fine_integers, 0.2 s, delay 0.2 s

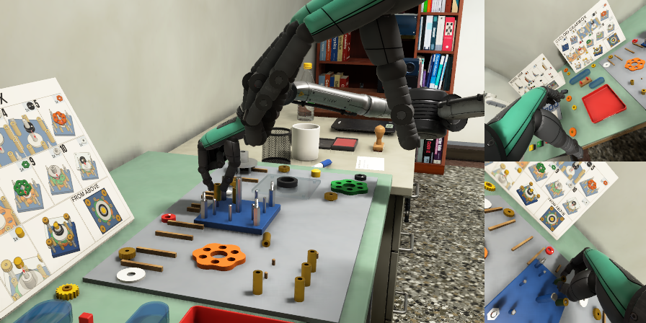R 662 -236 68, 3 -3 -100, 100 6 3, 1, tips 16 35 124, 17 58 125, 7 45 62, -10 43 56, -22 42 51. L 423 292 307, 0 0 -100, -100 0 0, 96, tips 15 12 123, 21 -106 124, 4 -106 125, -13 -107 122, -28 -104 102. Base. Camera 401 732 408, 21 -94 -28, -98 -22 1
66209,-23623,6757,21258,22569,58,122,1564,3512,12403,1662,5785,12532,670,4484,6245,-990,4326,5561,-2179,4169,5051,42308,29237,30693,-22216,22207,-6,9600,1511,1201,12308,2106,-10570,12422,400,-10624,12529,-1251,-10686,12156,-2812,-10440,10220,0,0,0

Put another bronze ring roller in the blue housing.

66158,-23650,5768,21260,22566,80,0,1812,5215,11798,1871,4208,11908,666,4483,6276,-1002,4350,5548,-2122,4130,5081,42300,29240,30696,-22215,22207,-7,9600,1511,1201,12308,2106,-10570,12422,400,-10624,12529,-1251,-10686,12156,-2812,-10440,10220,14,-15,-4
